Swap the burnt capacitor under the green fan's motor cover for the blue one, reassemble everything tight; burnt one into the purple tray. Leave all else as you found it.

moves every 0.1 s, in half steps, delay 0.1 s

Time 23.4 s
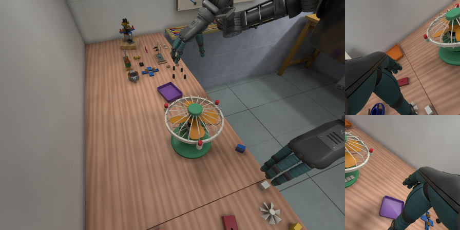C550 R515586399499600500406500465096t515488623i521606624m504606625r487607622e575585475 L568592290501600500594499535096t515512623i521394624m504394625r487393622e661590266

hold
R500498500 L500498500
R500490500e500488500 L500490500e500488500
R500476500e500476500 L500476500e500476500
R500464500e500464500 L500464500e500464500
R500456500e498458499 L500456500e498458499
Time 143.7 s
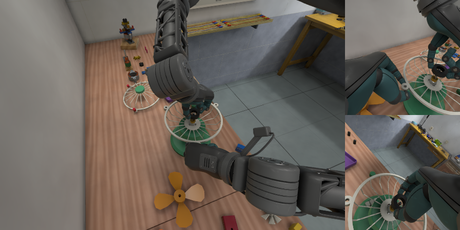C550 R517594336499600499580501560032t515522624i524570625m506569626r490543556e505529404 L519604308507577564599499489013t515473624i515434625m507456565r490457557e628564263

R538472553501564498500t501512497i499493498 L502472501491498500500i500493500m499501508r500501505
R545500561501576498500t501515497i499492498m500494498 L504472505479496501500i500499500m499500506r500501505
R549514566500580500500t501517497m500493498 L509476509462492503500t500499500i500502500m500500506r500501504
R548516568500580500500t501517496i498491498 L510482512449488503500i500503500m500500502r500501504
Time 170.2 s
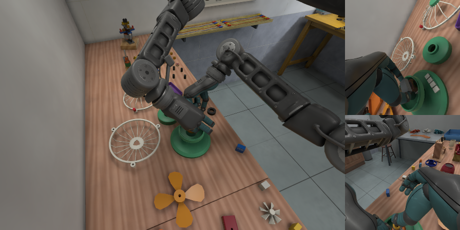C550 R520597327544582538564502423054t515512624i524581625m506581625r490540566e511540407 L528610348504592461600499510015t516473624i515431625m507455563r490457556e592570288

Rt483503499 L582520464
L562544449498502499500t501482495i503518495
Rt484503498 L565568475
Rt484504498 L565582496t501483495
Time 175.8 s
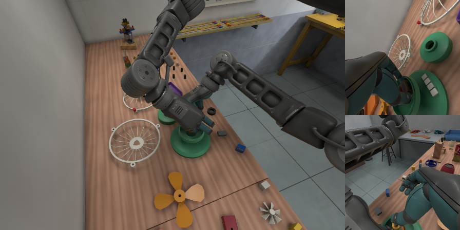C550 R520597327543582538564502423054t517512625i524581625m506581625r490540566e511540407 L516618342504592461600499510012t515473624i516435625m506456572r490459564e590569288

Rt488502498 L503494504t502470489m500500497r500500497
L503488504m500500497
L504480502m500500497r500500497
L501476503
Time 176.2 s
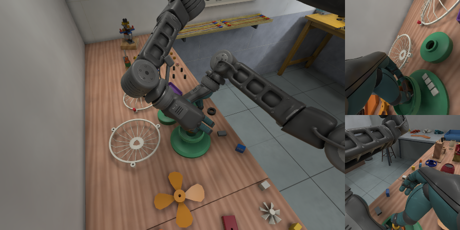C550 R520597327543582538564502423055t516512624i524581625m506581625r490540566e511540407 L516617342505592461600499510012t516472624i518435626m506456569r490459560e589569287

L502476501t503470488m500500497r500499497
L501476503
Rt488503500 L501482503m500500497r500499498
hold
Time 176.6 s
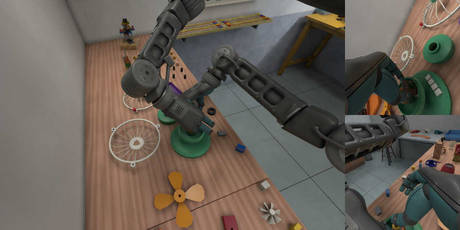C550 R520597327543582538564502423055t516512624i524581625m506581625r490540566e511540407 L516613342504592461600499510011t516472624i518435626m506456566r490459557e589568287

L503504499
Lt504471488m500499499r500499499
R504512505
R504502505
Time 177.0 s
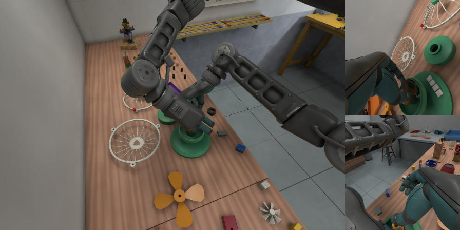C550 R520597327543582538564502423054t516512625i524581625m506581625r490540566e511540407 L516612343504592461600499510012t516472624i518435626m506456563r490458556e589568287

R505490503 L503498499
R503480499e492490507 L503484499e492494494
R500472491t494502499 L498470504500502500500
R499472468t504500500 L492466525500514500500
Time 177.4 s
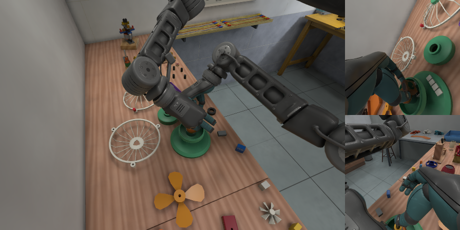C550 R521594327544582537564501423052t505514624i524581625m506581625r490540566e509539408 L517610343504592461600499510012t516472624i518435626m506455563r490457556e588567287

R498480456497502501500t509498501 L488474554500528500500
R478486495494512508500t509498501 L481492585500546500500t505471489
R450492553490522515500 L473510605500558500500
R432496600489528517500 L470524624500564500500e457484534
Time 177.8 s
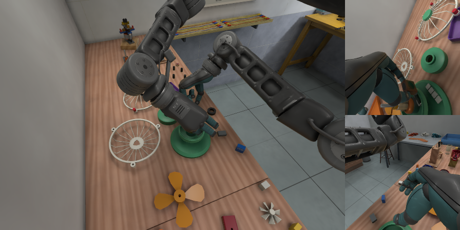C550 R519590321543583534562500421054t513513625i524582625m506581625r490540566e509538406 L514606352497592461600499491012t516472624i518435626m506455563r490457556e584566290

R434498610489528517500 L471530622500564500500e456480538
R438500607489526517500 L472534616501566498500e458480541
R438502607491526518500 L472536616503566499500e460478547
R436502611493526519500 L471536618503564499500e457474552
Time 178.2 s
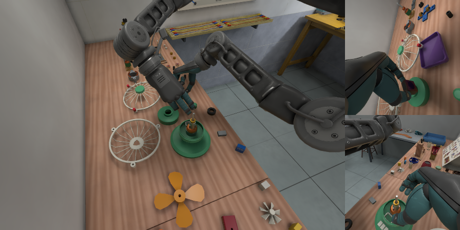C550 R505590342537591519545500411054t515512625i524582625m506581625r490540566e507537434 L507612377481592466585498448012t517472624i518435626m506455563r490457556e575563298

R436500611493526519500 L472536611502562501500e459470558
R437500609494526520500 L477544587502550501500
R438502607494526520500e538462601 L484548557502534501500
R440502607496526521500 L493536526503516499500
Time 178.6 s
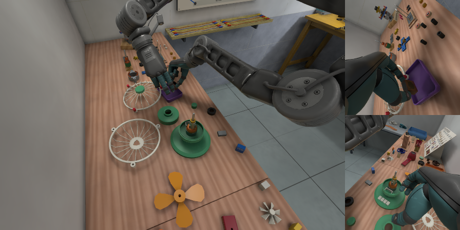C550 R491590364527596508528500404054t515512625i524582625m506581625r490540566e513532459 L500619399468592477557499418012t517472624i518435626m506455563r490457556e567557309

R439502606496526521500
R439502606498526521500
R439502606499526520500 L499500497500500500500
R443500597500524518500
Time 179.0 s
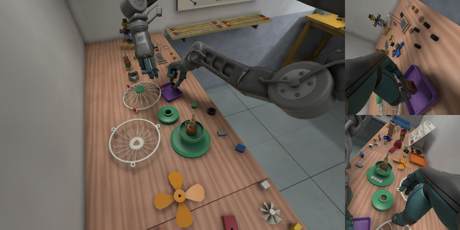C550 R476590389511599501507500400054t515512625i524582625m506581625r490540566e523522480 L500624403467592480551500414012t517472624i518435626m506455563r490457556e566557313

R450500584501522516500
R462502564500516513500
R474502545500510509500
R487502525500506504500
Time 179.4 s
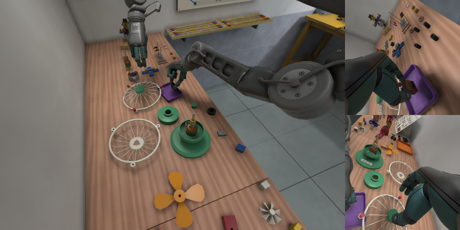C550 R466590405501600500493500400054t515512625i524581625m506581625r490540566e529517486 L499624403467592480551500414012t517472624i518435626m506455563r490457556e566557313

R494500508
hold
hold
Lt505470489i503530487
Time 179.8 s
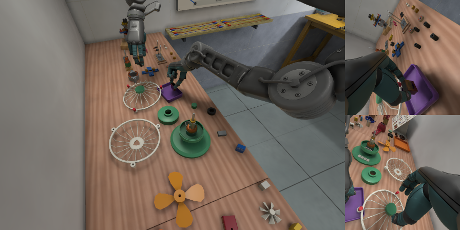C550 R465590406499600500491500400054t515512625i524582625m506581625r490540566e529516486 L499624403467592480551500414012t517472624i518435626m506455563r490457556e566557313

hold
L499500502
R503502499
Lt500471489
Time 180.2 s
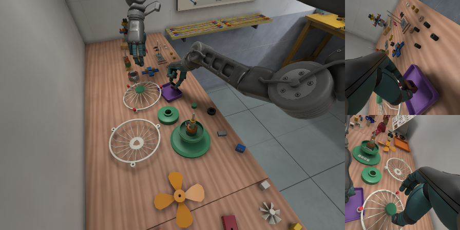C550 R465590406499600500491500400054t515512625i524582625m506581625r490540566e529517486 L499624403467592480551500414012t521472624i515435625m506455563r490457556e566556313

hold
hold
L499518502
L499534502t498471489
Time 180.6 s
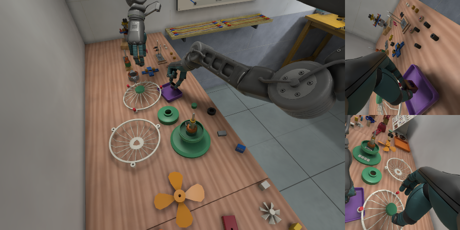C550 R465591406499600500491500400054t515512625i524582625m506581625r490540566e529516487 L499625403467592480551500414012t521472624i515435625m506455563r490457556e566557313

L502534501
L502524501
L501520498
L500518500
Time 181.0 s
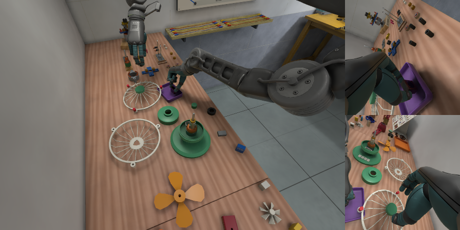C550 R465591406499600500491500400054t515512625i524582625m506581625r490540566e529516486 L499631403467592480551500414012t519472624i515435625m506455563r490457556e568558316

L500512500
hold
hold
Lt500478492i504524491
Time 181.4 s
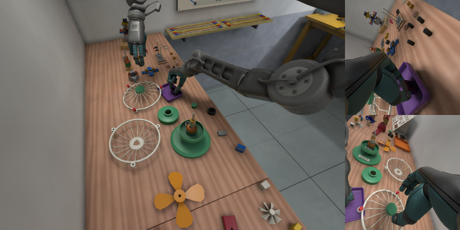C550 R465591406499600500491500400054t515512625i524582625m506581625r490540566e529516487 L499632403467592480551500414012t517472624i515435625m506455563r490457556e568558317

L501502498t500492498i501508498
Lt500501500i500499500
L499498497t501503500i500497500
L499488497t501505500i500496500
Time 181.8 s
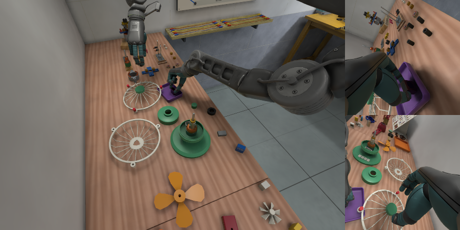C550 R465591406499600500491500400054t515512625i524582625m506581625r490540566e529517486 L499632403467592480551500414014t517473624i515433626m506455563r490457556e568558316

L501474498t499508500i500493500m500500502r500502505
L505460496t498506500m500502507r500503506
L512452486500498500500t498503500i500497500m500501509r500502508
L534464457500492500500m500501507r500501506e508510437
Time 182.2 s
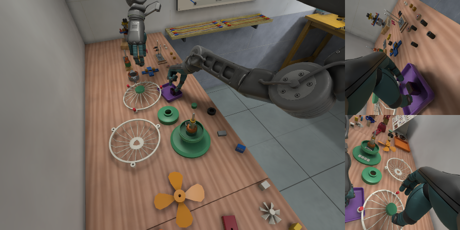C550 R465591406499600500491500400054t515512625i524582625m506581625r490540566e529516486 L500626402467592480551500414024t516481624i515426626m506457567r490460560e568558314

R500500500 L558484427500486500500m500499505r500500504e529522414
L575498408498484499500m500500502e548528403
L579502404498482499500m500500502e558526406
L578504405500482500500m500500501r500500501e563520409
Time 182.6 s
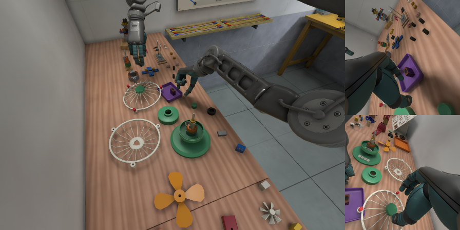C550 R465590406499600500491500400054t515512625i524582625m506581625r490540566e529516486 L512622387469592477559499419024t515481624i515426626m506457573r490460565e573561298

L577504403500482500500e567514411
L578504401498482499500e569508414
L577504403498482499500e572502418
L578504405500482500500e574496421
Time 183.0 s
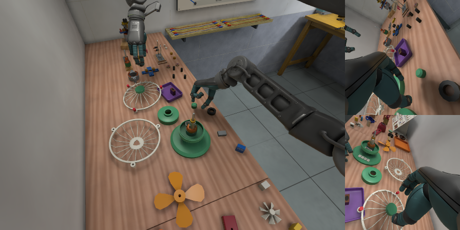C550 R465591406499600500491500400054t515512625i524582625m506581625r490540566e529516486 L529623367472592473568499427024t515481624i515426626m506457574r490460566e587564279

L578504405500482500500e578488423
L579504404498482499500e581480427
L577504403498482499500e581472430
L577504403500482500500e581464431
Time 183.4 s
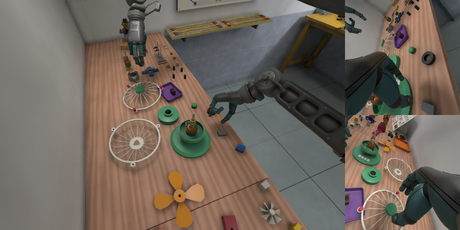C550 R465590406499600500491500400054t515512625i524582625m506581625r490540566e529516486 L547623345477592470578499438024t515481624i515426626m506457574r490460566e607560260

L576504404500482500500e579458435
L570504412498484499500e572454443
L562504424498486499500e562456453
L546502441500488500500e547462466
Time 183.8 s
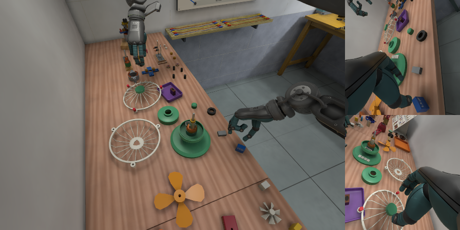C550 R465590406499600500491500400054t515512625i524582625m506581625r490540566e529516486 L562624327480592467585499447024t515481624i515426626m506457574r490460566e622551248

L533502458500492500500
L516500479
L505500494
hold
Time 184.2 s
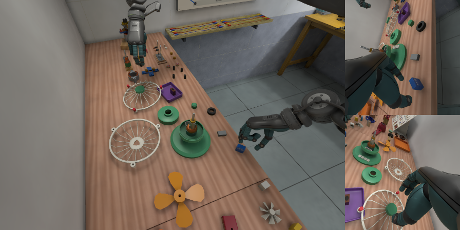C550 R465591406499600500491500400054t515512625i524582625m506581625r490540566e529516487 L567624321481592466587499450024t515481624i515426626m506457574r490460566e627547245

hold
L489512508500496500500
L478524516500492500500
L481530515
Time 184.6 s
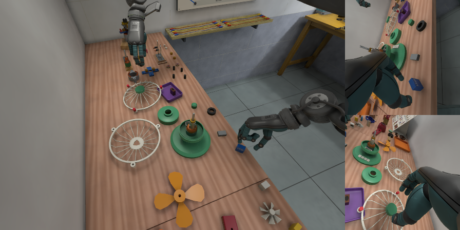C550 R465591406499600500491500400054t515512625i524582625m506581625r490540566e529516486 L565626323482592466588499452024t515481624i515426626m506457574r490460566e625550247

L490530506
L498530499
L500526500
L499516502
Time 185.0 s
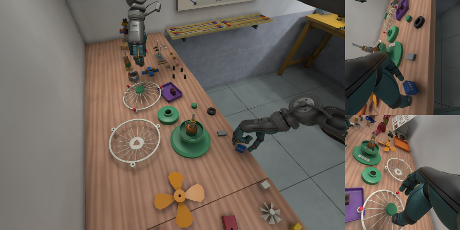C550 R465591406499600500491500400054t515512625i524582625m506581625r490540566e529516486 L564632323483592465588499453024t515481624i515426626m506457574r490460566e624552249

L500506500
hold
hold
Lt499496501i500506500
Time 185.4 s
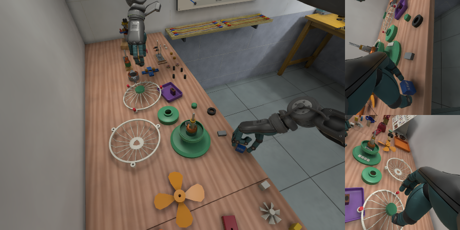C550 R465591406499600500491500400054t515512625i524582625m506581625r490540566e529516486 L564633324483592466588499453024t515481624i515426626m506457574r490460566e625553250

hold
Lt500496500i500506500
Lt500494500i500506500
Lt500494500i500506500
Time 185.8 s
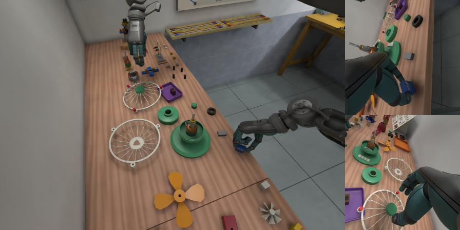C550 R465591406499600500491500400054t515512625i524582625m506581625r490540566e529516486 L564633324483592466588499453017t515476625i515432626m506457574r490460566e625553250

Lt500495500i500507500
Lt501495498i501507498
Lt502486496i503515495m500500498r500500498
Lt502477492i504523491m500500497r500500497
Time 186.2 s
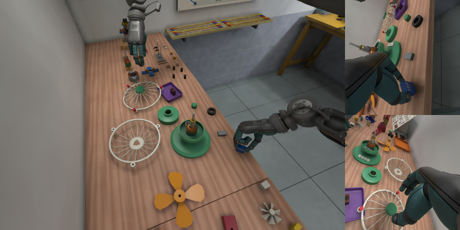C550 R465591406499600500491500400054t515512625i524582625m506581625r490540566e529516486 L564633324483592466588499453014t515475624i515436626m506457574r490460566e625553250

Lt502475492i504523491
L500498500t502474492i503523491m500500497r500500497
L500486500i504524491m500500497r500500497
L497472501500498500500m500500497
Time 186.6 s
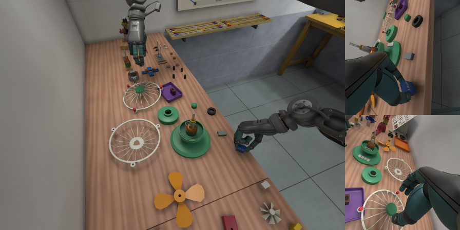C550 R465590407499600500491500400054t515512625i524582625m506581625r490540566e529516486 L564632324483592466588499453012t515474624i515436625m506456570r490460562e625553249

L488458505500496500500m500500497r500500497
L476446512500492500500e480504503
L448434523500482500500m500500497r500499497e460520520
L423428532500472500500e441538544
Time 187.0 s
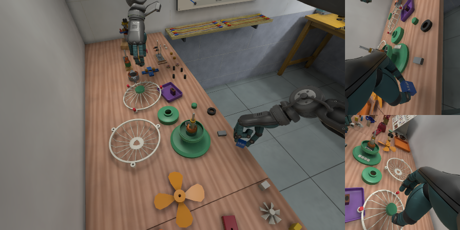C550 R465591406499600500491500400054t515512625i524582625m506581625r490540566e529516487 L559622326485592465591499459012t515474624i516436625m507456567r490460559e621554250

L405426541500468500500m500500497r500499498e428550564
L405428545500466500500e421552579
L429446554500462500500e429552594
L446466560500460500500t503475492m500499498r500499499
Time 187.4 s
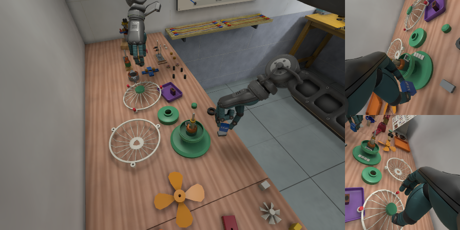C550 R465591406499600500491500400054t515512625i524582625m506581625r490540566e529516486 L542609333493592462598499479012t515473624i516436625m507456564r490459557e610561260

L401486552500460500500
L346500537497462501500
L368520520499474502500
L438540511500488500500e467498537
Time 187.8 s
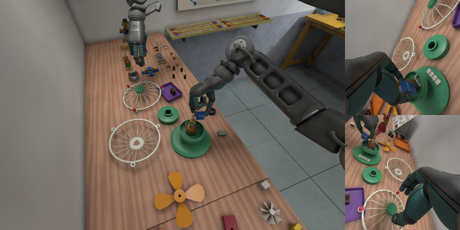C550 R465590407499600500491500400054t515512625i524582625m506581625r490540566e529516486 L519607342504592461600499507013t515473624i516436625m507455562r490458556e594569283

L492538498
hold
L498502499501500503500
hold
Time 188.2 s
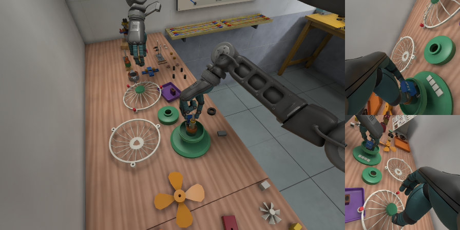C550 R465591406499600500491500400054t515512625i524582625m506581625r490540566e529516486 L516612343505592461600499510013t515474624i516436625m507455562r490458556e589568288

hold
hold
hold
hold
L498498499
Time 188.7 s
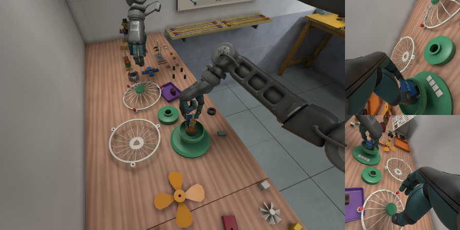C550 R465590406499600500491500400054t515512625i524582625m506581625r490540566e529516486 L516612343505592461600499510013t515474624i516436625m507455562r490458556e589569288

hold
hold
hold
L497506496508498493500
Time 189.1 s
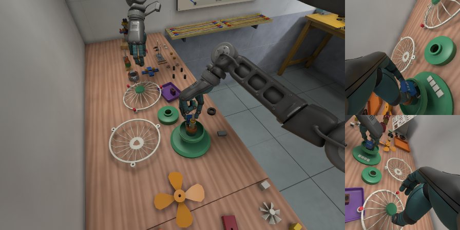C550 R465591406499600500491500400054t515512625i524582625m506581625r490540566e529516486 L516612343505592461600499510013t515474624i516436625m507455562r490458556e589568288

L497512492515494488500
L497514492
L500514500
L500512504
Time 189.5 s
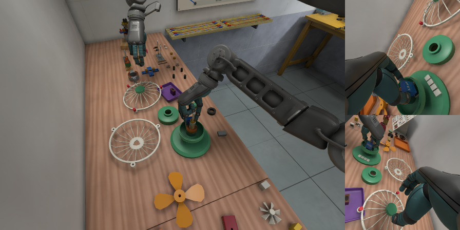C550 R465590406499600500491500400054t515512625i524582625m506581625r490540566e529516486 L516614342511594468599493512013t515474624i516436625m507455562r490458556e590569288

L501508503
L500506500
L500506500
L498504499
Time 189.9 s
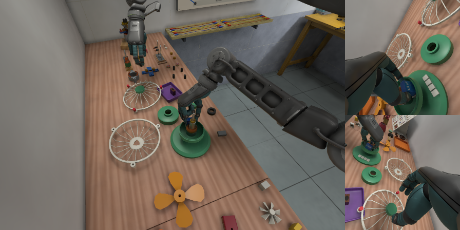C550 R465591406499600500491500400054t515512625i524582625m506581625r490540566e529516486 L516616342511594468599493512013t515474624i516436625m507455562r490458556e591569288

L497502496501500498500
L496502495501498498500
L496502495499496502500
L498504499495494506500
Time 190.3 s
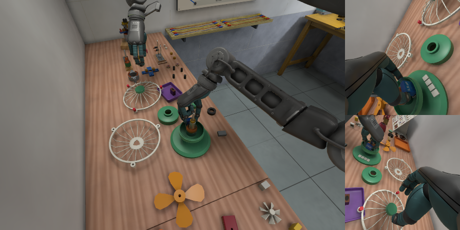C550 R465591407499600500491500400054t515512625i524582625m506581625r490540566e529516486 L515616342511594468599493513013t515474624i516437625m507455562r490458556e590569288

L500504500490496511500t504475491i503522491r500499500
L503504504487504511500
L505506503490512511500
L504506502495506504500
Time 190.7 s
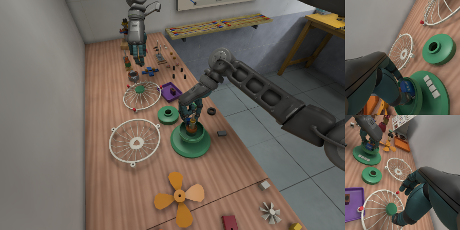C550 R465591407499600500491500400054t515512625i524582625m506581625r490540566e529516486 L516616343505592462599499513013t515474624i515437625m507455562r490457556e590569289

L502508501497498501500
hold
L501506503500498500500
L500504500
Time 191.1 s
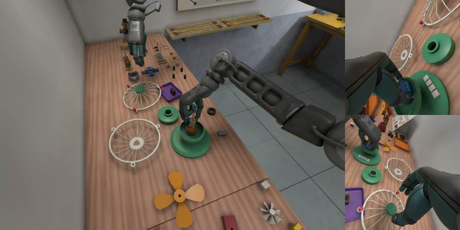C550 R465591406499600500491500400054t515512625i524582625m506581625r490540566e529516486 L516617343504592461599501512013t515474624i515436625m507455562r490457556e591569289

hold
hold
L499508502
L499514502501502498500
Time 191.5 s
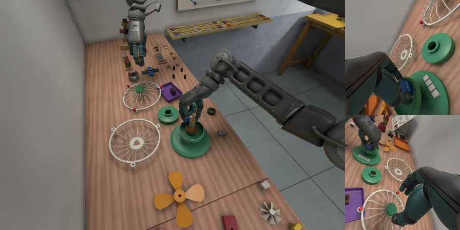C550 R465591406499600500491500400054t515512625i524582625m506581625r490540566e529516486 L516617343504592461599501513013t515474624i515436625m507455562r490457556e591570290

L501516503499504497500
L500516500499504497500
hold
Lt505475492i504522492
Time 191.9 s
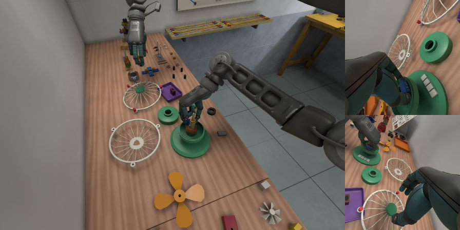C550 R465590406499600500491500400054t515512625i524582625m506581625r490540566e529516486 L516619343504592461599500510013t514474624i515437625m507455562r490457556e591570290

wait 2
L502500501
L502494501
L499494502
hold
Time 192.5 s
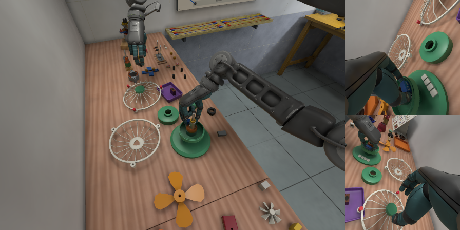C550 R465591406499600500491500400054t515512625i524582625m506581625r490540566e529516486 L516619343505592461599499510013t516474624i516436625m507455562r490457556e591570289

L499496502
hold
L499498502
L499506502
